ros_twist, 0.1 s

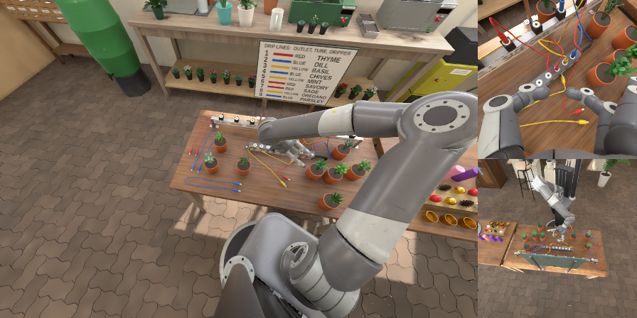R 527 250 169, 56 -25 -79, -31 -95 8, 25, tips 0 -25 158, 30 125 157, 0 23 160, -30 125 157. Base. Head 35 61. Camera -6 194 858, 40 28 -87, 57 -82 0

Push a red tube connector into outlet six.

twist: {linear: {x: -0.048, y: -0.010, z: 0.035}, angular: {x: 0.10, y: 0.41, z: 0.54}}
gripper: {position: 0.025}
thumb: {thumb_x: 0.000, thumb_y: 0.000, thumb_z: 0.000}
index: {index_x: 0.000, index_y: 0.000, index_z: 0.000}
middle: {middle_x: 0.000, middle_y: 0.000, middle_z: 0.000}
ring: {ring_x: 0.000, ring_y: 0.000, ring_z: 0.000}
cmd_vel: {linear: {x: 0.000, y: 0.000}, angular: {z: 0.00}}
head: {pan: 0.00, tilt: 0.00}
